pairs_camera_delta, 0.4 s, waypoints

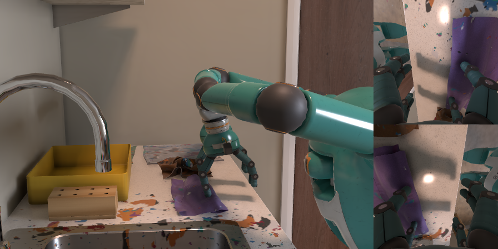R 105 132 1282, 22 95 21, 97 -24 7, 99, tips 0 -59 145, 12 58 147, -12 57 146. L 110 155 1169, 22 95 21, -97 24 -6, 101, tips 0 60 145, 12 -58 147, -12 -58 147. Base. Camera 412, -1 -98 -18

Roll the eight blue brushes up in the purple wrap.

R: position x=+12 y=-1 z=+1 rotation rx=+0.0 ry=+0.0 rz=-0.1 grip=+1 thumb thumb_x=+0 thumb_y=+0 thumb_z=+0 index index_x=+0 index_y=+0 index_z=+0 middle middle_x=+0 middle_y=+0 middle_z=+0 | L: position x=+11 y=+0 z=+1 rotation rx=+0.0 ry=+0.0 rz=-0.1 grip=-1 thumb thumb_x=+0 thumb_y=+0 thumb_z=+0 index index_x=+0 index_y=+0 index_z=+0 middle middle_x=+0 middle_y=-1 middle_z=+0 | base forward=+0 left=+0 turn_left=+0.0
